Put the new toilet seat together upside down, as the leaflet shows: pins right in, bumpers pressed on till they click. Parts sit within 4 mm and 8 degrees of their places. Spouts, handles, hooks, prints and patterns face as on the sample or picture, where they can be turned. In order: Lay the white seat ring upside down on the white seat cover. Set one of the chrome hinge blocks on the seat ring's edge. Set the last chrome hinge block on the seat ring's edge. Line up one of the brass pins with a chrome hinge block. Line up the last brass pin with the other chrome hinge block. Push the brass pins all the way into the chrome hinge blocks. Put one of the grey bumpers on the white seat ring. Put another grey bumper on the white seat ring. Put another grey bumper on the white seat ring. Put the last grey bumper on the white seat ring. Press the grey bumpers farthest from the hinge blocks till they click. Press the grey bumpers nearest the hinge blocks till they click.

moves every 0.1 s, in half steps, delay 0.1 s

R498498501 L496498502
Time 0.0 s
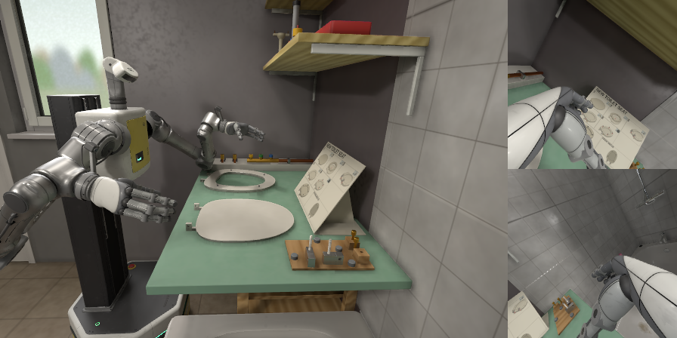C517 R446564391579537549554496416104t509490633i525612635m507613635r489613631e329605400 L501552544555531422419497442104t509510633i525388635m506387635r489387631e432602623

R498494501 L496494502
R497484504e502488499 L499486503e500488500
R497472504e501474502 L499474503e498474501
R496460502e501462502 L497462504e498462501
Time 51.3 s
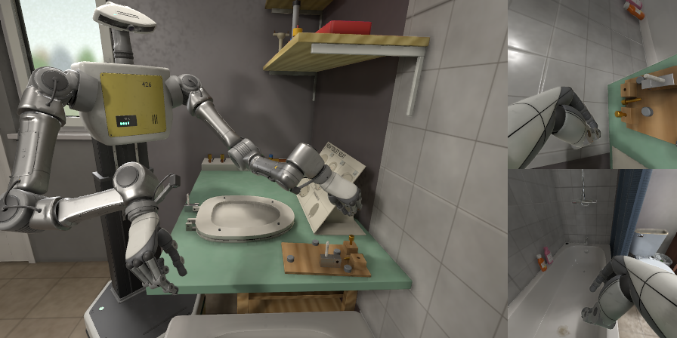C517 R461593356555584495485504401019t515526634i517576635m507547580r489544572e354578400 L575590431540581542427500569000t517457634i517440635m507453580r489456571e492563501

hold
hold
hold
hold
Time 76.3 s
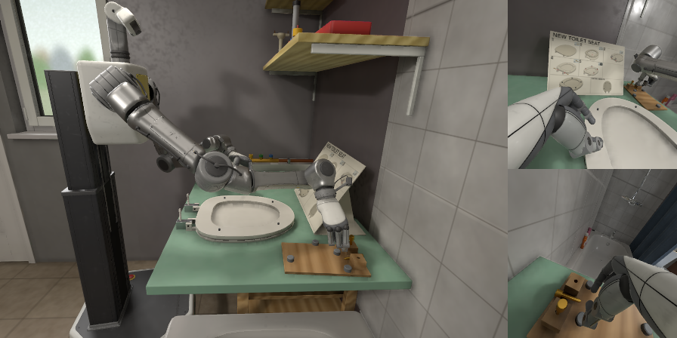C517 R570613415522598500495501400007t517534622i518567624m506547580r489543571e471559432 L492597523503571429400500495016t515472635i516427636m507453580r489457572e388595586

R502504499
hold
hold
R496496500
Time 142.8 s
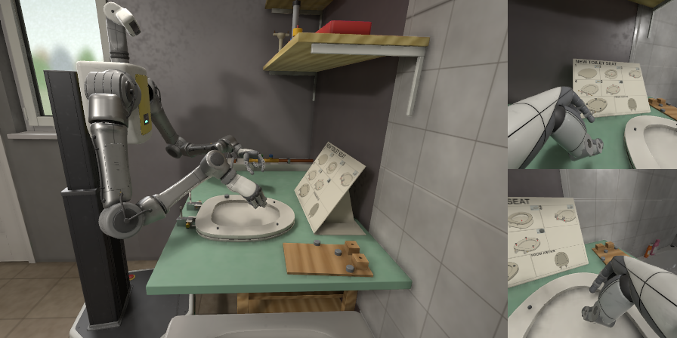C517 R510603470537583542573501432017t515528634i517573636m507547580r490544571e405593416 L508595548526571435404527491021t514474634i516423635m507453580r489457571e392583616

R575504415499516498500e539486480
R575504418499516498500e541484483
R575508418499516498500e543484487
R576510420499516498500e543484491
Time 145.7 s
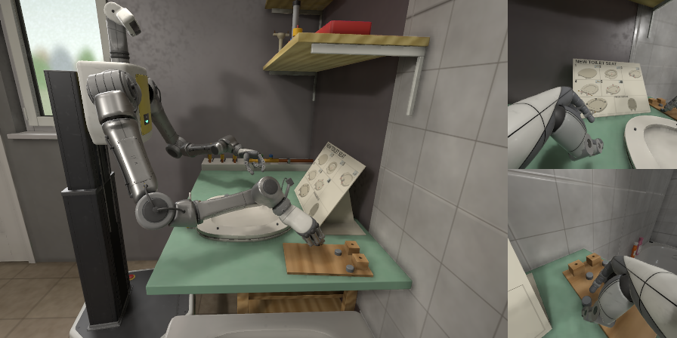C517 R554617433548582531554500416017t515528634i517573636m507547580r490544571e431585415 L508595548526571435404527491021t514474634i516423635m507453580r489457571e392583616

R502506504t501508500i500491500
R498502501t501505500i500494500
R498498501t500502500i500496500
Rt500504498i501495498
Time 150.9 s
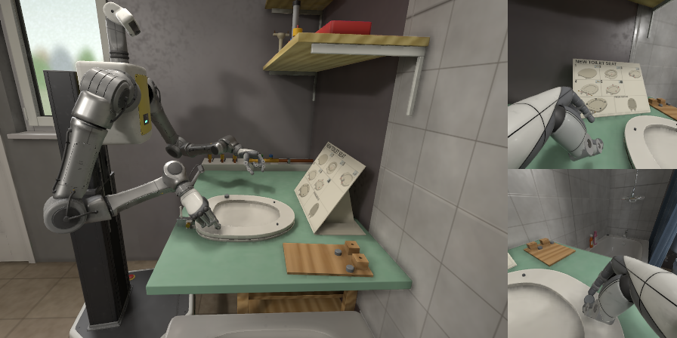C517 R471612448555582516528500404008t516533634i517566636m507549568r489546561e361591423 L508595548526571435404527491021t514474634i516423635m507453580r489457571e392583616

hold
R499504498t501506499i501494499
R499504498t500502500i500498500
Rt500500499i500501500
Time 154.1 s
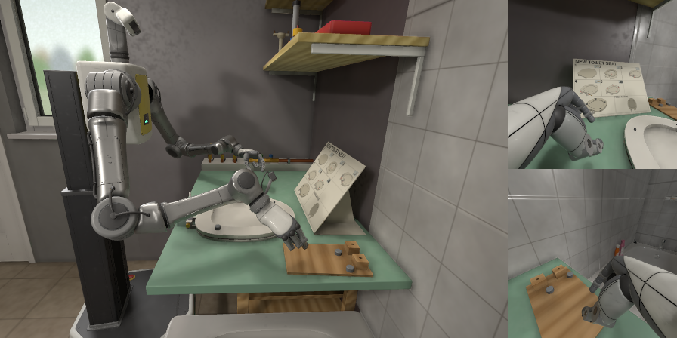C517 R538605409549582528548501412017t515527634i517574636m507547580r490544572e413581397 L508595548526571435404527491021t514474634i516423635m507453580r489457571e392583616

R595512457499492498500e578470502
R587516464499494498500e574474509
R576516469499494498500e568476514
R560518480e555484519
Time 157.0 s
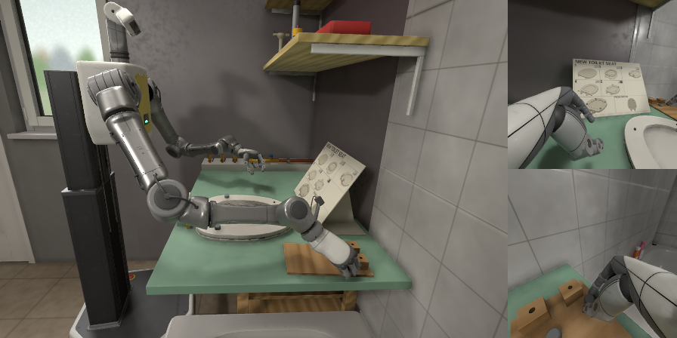C517 R571619402548582532554501416008t516533635i517567637m507547580r490544572e444573407 L508595548526571435404527491021t514474634i516423635m507453580r489457571e392583616

Rt500507498i501490497m500500496r500500497
Rt501508498r500500497
R498502501m500500497r500500497
Rm500500497r500500497
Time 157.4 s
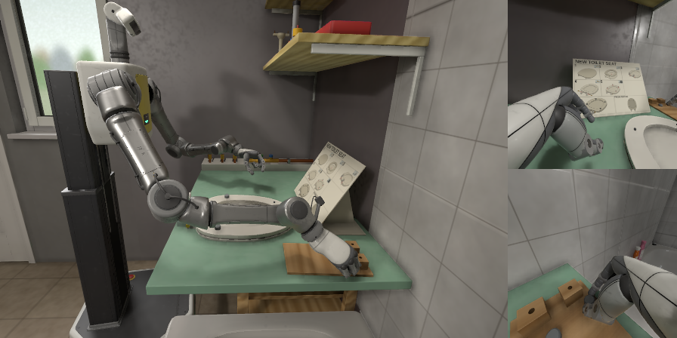C517 R571619402548582532554501416007t516533634i517565636m507547576r490544569e444573407 L508595548526571435404527491021t514474634i516423635m507453580r489457571e392583616

Rt500508498m500500497r500500497
hold
Rt500508498m500500497r500500497
hold
Rt500508498m500500497r500501497
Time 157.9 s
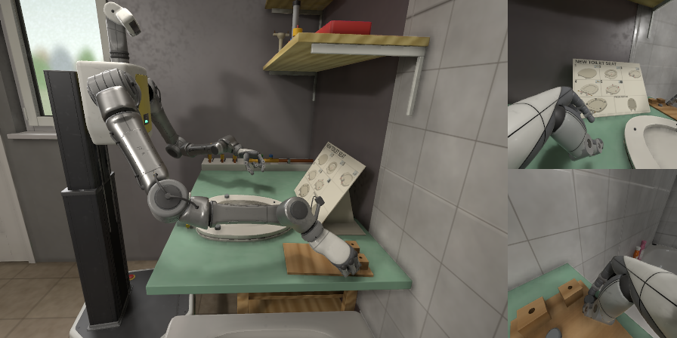C517 R571619402548582532554501416007t516533634i517565636m507547572r490544564e444573407 L508595548526571435404527491021t514474634i516423635m507453580r489457571e392583616

R497498499
R497492499t500508498m500501498
R498480501t500508498m500501498r499502499
R496464505t500506499i501494498m500500499
R490450516498496501500t501505499i501495499m500499502r500500501
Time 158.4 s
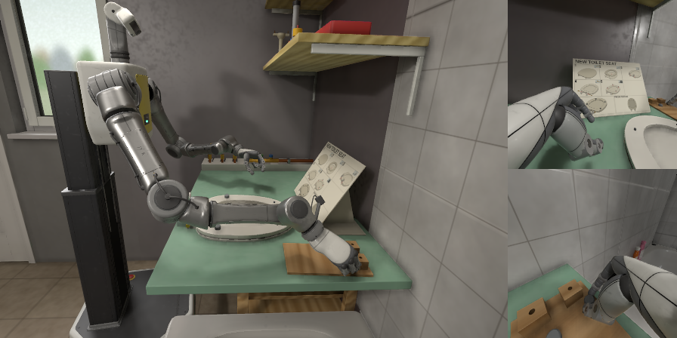C517 R571618402548582532554501416008t516533634i517565636m507548569r489545562e444573406 L508595548526571435404527491021t514474634i516423635m507453580r489457571e392583616

R484444531498494501500m500499503r500499503
R474450554498490501500m500500503e487498484
R465460575498486501500e483504489
R460472591499482503500t501507499i501494498e482510496
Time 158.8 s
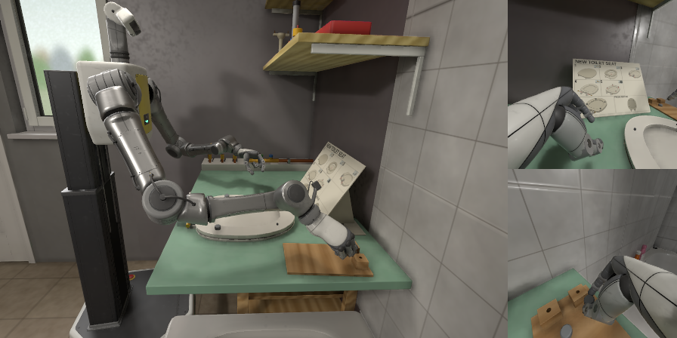C517 R568608408546582533557500418008t516532634i517566636m507547572r489545564e441573403 L508595548526571435404527491021t514474634i516423635m507453580r489457571e392583616

R456480602499478503500t501508498i501493497e483512502
R453488604499476503500t501509498i501491497m500500499r500500499e485512506
R452490606499474503500t501510498m500500498r500501498e487512509
R452494606499474503500t501509498m500500497e489514510
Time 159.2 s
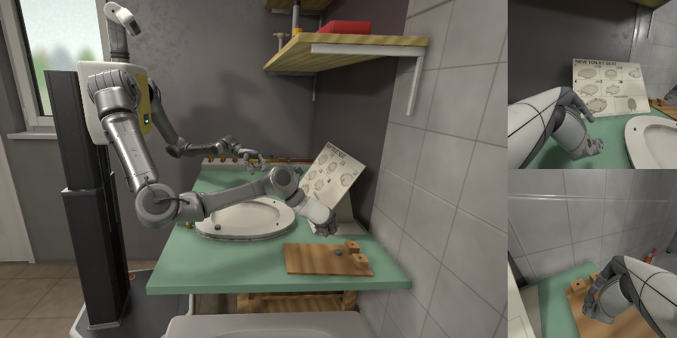C517 R559604429540583538568500427008t516533634i517565635m507548572r489545564e437575403 L508595548526571435404527491021t514474634i516423635m507453580r489457571e392583616

R454496605499474503500t501509498r500501498e493512513
R454498605501474502500e495512516
R452498606503474501500e496512518
R453502604503476501500e497514520
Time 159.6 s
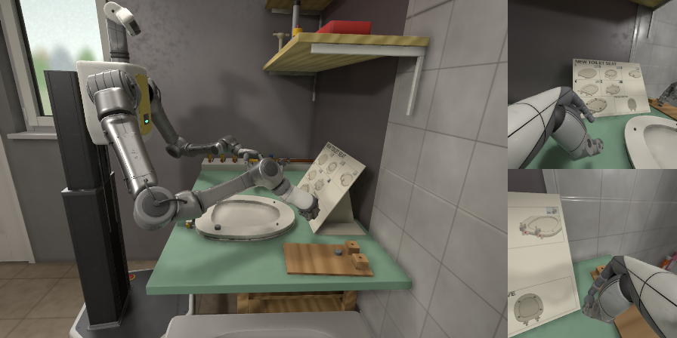C517 R549603451532584543580500440007t516533635i517565636m507548569r489546561e434578405 L508595548526571435404527491021t514474634i516423635m507453580r489457571e392583616

R453504604503476501500
R453506604503474501500t501508498i501492498
R453508604502474499500t501507498i501493498r500499501
R453510601504476498500t501506498m499500501r500499502e500514530
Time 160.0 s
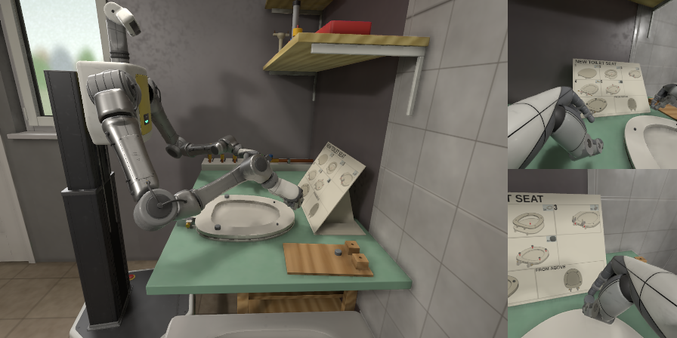C517 R540604473523584549590501455007t516533635i517566636m507548569r489546561e433582410 L508595548526571435404527491021t514474634i516423635m507453580r489457571e392583616

R454514598504478500500i501494499m499500502e501512529
R459518589504480500500m500500503r500499502
R466520577504482498500t501506499
R473522557504488498500m500500502r500500502
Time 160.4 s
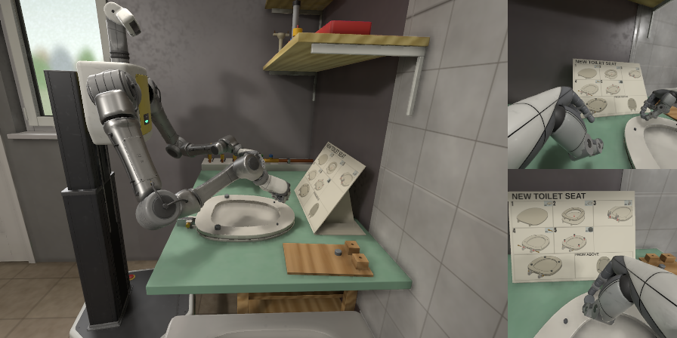C517 R530607494516583554595501470008t516533634i517566636m507548571r489545563e432585417 L508595548526571435404527491021t514474634i516423635m507453580r489457571e392583616

R480520540503492501500
R487514523
R492508511
R496504505
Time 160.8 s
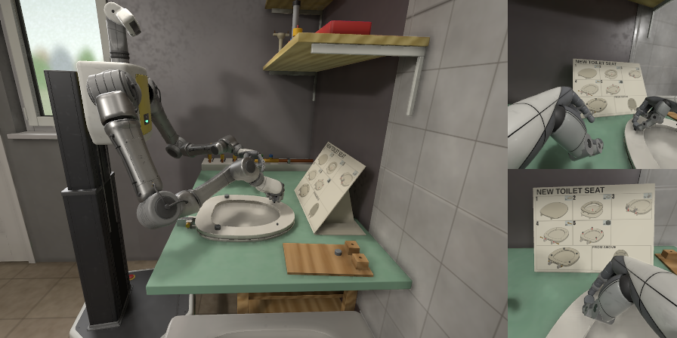C517 R526611503512582556597502477008t516533634i517566636m507548573r489545565e431587422 L508595548526571435404527491021t514474634i516423635m507453580r489457571e392583616

hold
hold
R499498498
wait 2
R499498498
hold
R499498498
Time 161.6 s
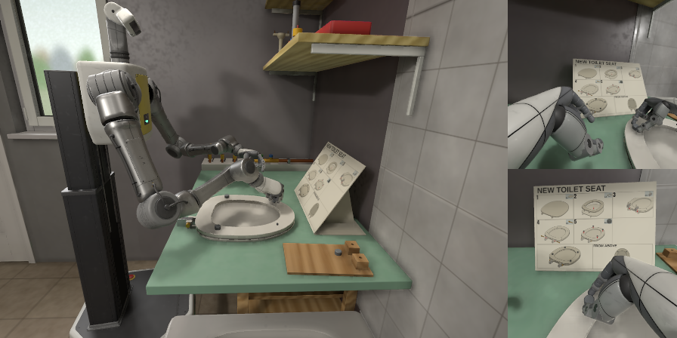C517 R526612504512582556597502477008t516533634i517566636m507548573r489545565e431588422 L508595548526571435404527491021t514474634i516423635m507453580r489457571e392583616

R499498498
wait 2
R499502498
R498504496
R498504496
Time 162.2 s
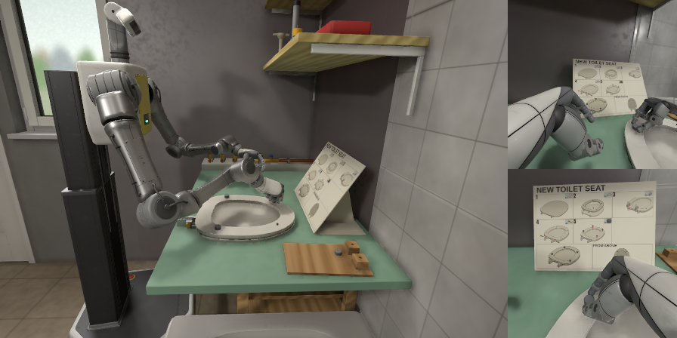C517 R526613504512582556597502477008t516533634i517566636m507548573r489545565e431587422 L508595548526571435404527491021t514474634i516423635m507453580r489457571e392583616

R498502496
R497504499501500497500
R497506499
R497506499500500500500
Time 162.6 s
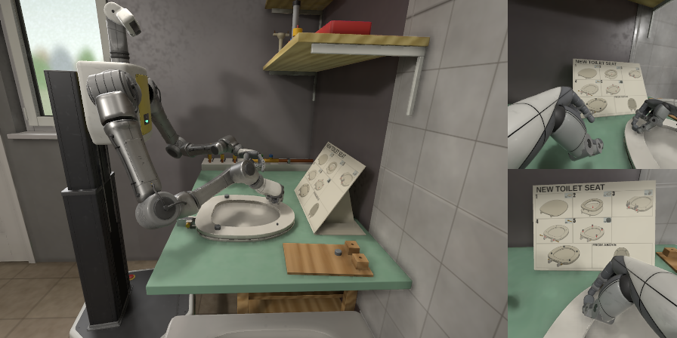C517 R526614503513582556597501477008t516533634i517566636m507548573r489545565e430588422 L508595548526571435404527491021t514474634i516423635m507453580r489457571e392583616

R499504498t501504499i500496499
R499504498t500501500i500498500
R499506498t500499500i500501500
hold
Rt500499500i500501500
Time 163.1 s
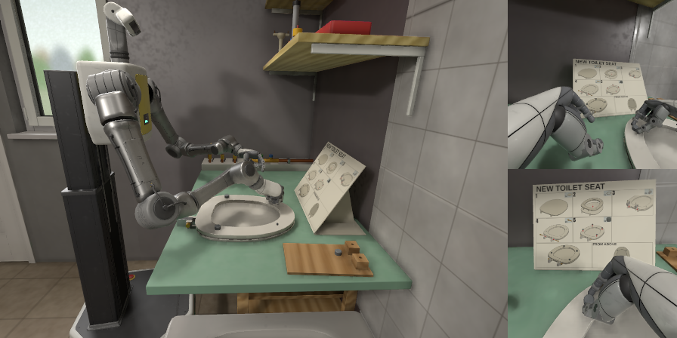C517 R526614503513582556597501477008t516532634i517566637m507548573r489545565e430588422 L508595548526571435404527491021t514474634i516423635m507453580r489457571e392583616

Rt500498500i500501500
Rt499496500i499503500
Rt499492500i499509499m500500502r500499502
Rt498489500i499512499m500499504r500499504
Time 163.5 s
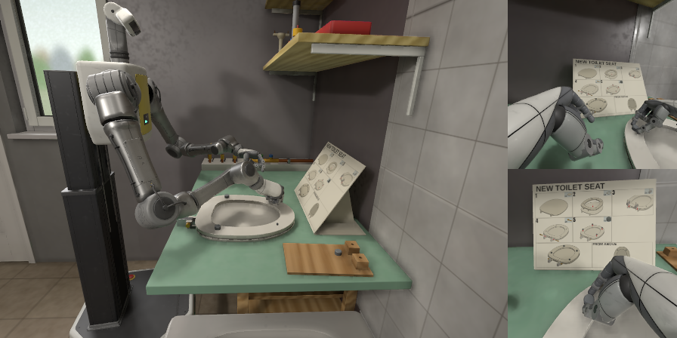C517 R526614503513582557597501477009t516532634i517567636m507548573r489545565e430588422 L508595548526571435404527491021t514474634i516423635m507453580r489457571e392583616

Rt498488501i499511499r500499504
Rt498488501i499507499m500499504r500499503
Rt499494501i499502500m500500504r500499503
R494500497t500502500i501497500r500500502
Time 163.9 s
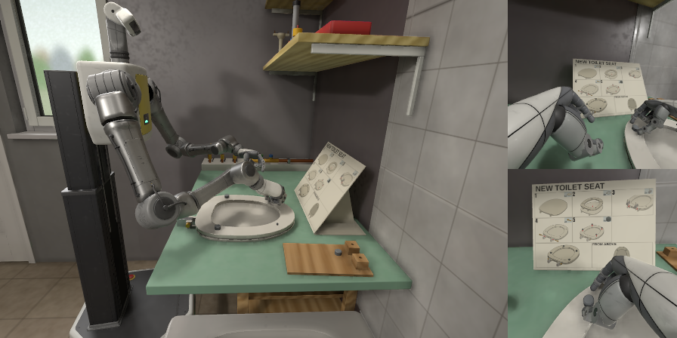C517 R527614503513582557597501477019t515527633i516579635m507547577r489544570e430588422 L508595548526571435404527491021t514474634i516423635m507453580r489457571e392583616

R494494492t501515497i502484497m500501499r500500499
R497482481t503529491i504471492m500500496r500500497e506492481
R501468468500504500500t504534487i505468488e509488475
R510460450498512501500t497486503i498511504m500500502r500500502e508486476
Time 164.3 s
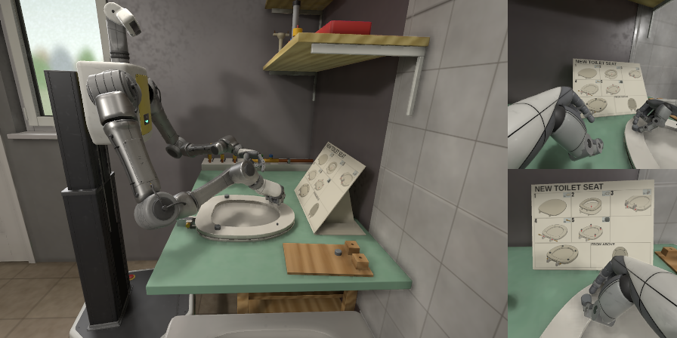C517 R526613501512582556597501477000t517539631i518564632m507547578r489543570e430587420 L508595548526571435404527491021t514474634i516423635m507453580r489457571e392583616

R517462433495518503500t496480506i496516506e506486477
R525470419492526502500e506488481
R531478409492532502500i497505500e506492486
R536484405495534503500t500499500i498501500e504494491
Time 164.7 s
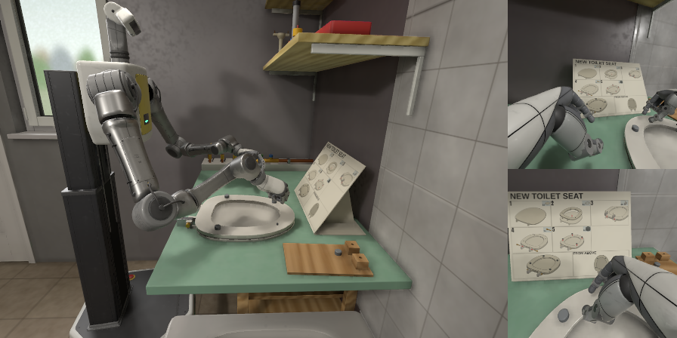C517 R530606488518584552593502464015t515528635i518573636m507547580r489543571e430585415 L508595548526571435404527491021t514474634i516423635m507453580r489457571e392583616

R538488404495536503500e506496495
R539492405494538501500i499500500e508496498
R539496405495538498500e510496502
R540498404496538497500e510496502
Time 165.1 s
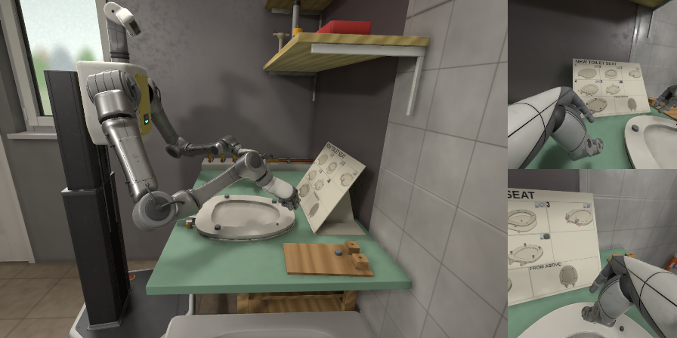C517 R538604467529586543581502442017t515527635i516574636m507547580r489543572e431584413 L508595548526571435404527491021t514474634i516423635m507453580r489457571e392583616

R542500404498538496500e513496504
R543502405498538496500e515496508
R541506406500538496500e519494510
R542510408502538495500e523494513
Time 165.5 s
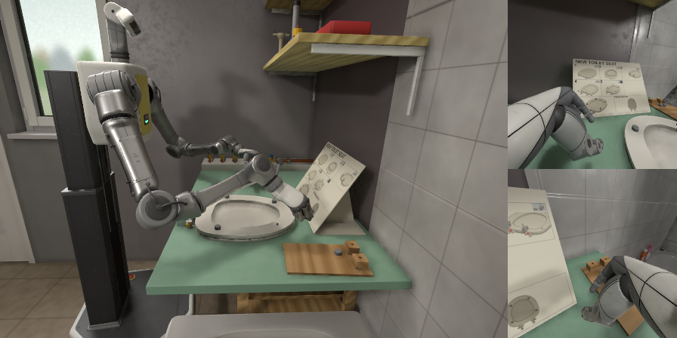C517 R547604446540586533563500422017t515527635i516574636m507547580r489543572e433583413 L508595548526571435404527491021t514474634i516423635m507453580r489457571e392583616

R544514412502538495500e526494516
R545516422501532493500e529492516
R540518434501526493500e529490516
R534518453502520495500e526490516
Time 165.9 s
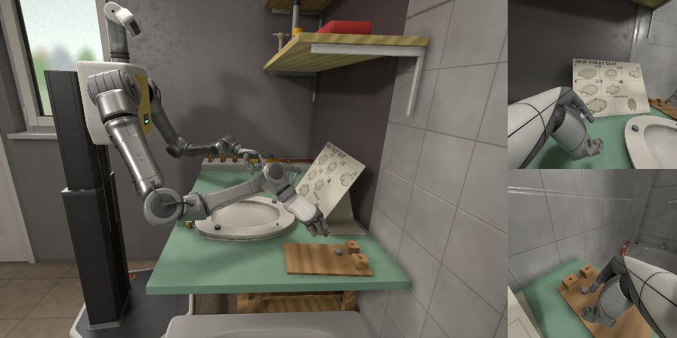C517 R557607427550584522541500409017t515527635i516574636m507547580r489543572e437581415 L508595548526571435404527491021t514474634i516423635m507453580r489457571e392583616

R524518469501514497500
R517512484
R508508494499502498500
hold
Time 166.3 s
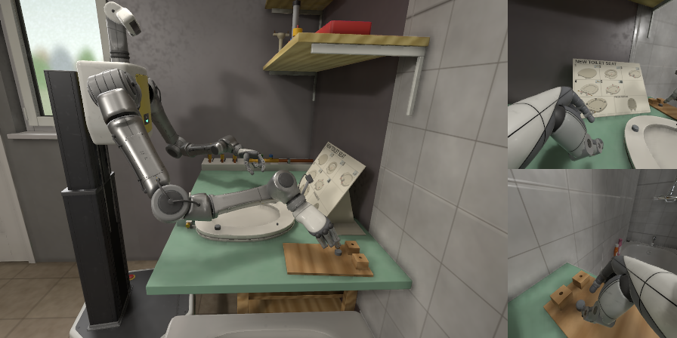C517 R563611420554582518532500405017t515527635i516574636m507547580r489543572e441580417 L508595548526571435404527491021t514474634i516423635m507453580r489457571e392583616

hold
hold
hold
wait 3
R502504504
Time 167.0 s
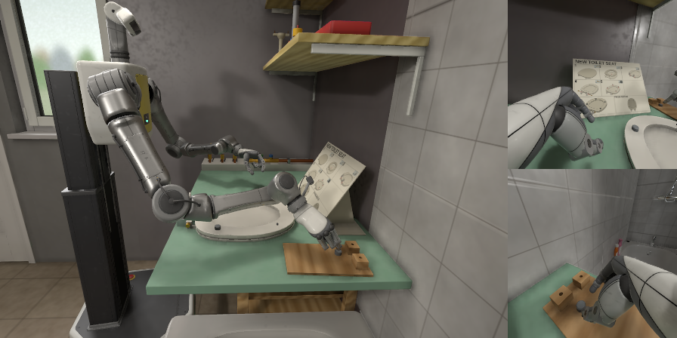C517 R564611419554582518531500405017t515527635i516574636m507547580r489543572e442580417 L508595548526571435404527491021t514474634i516423635m507453580r489457571e392583616

R507512505500502500500
R514520506
R517524507
R514524506
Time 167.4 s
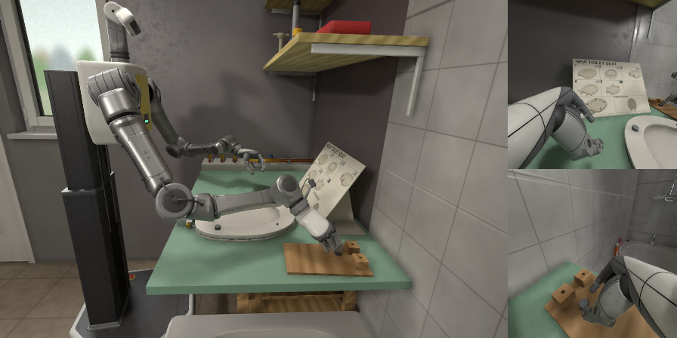C517 R566615420554582517531500405017t515527635i516574636m507547580r489543572e443580419 L508595548526571435404527491021t514474634i516423635m507453580r489457571e392583616

R512518505t501503500i500498500
R506510503t501506500i500494500
R504506503t501506500i500491500
Rt501505500i500494500
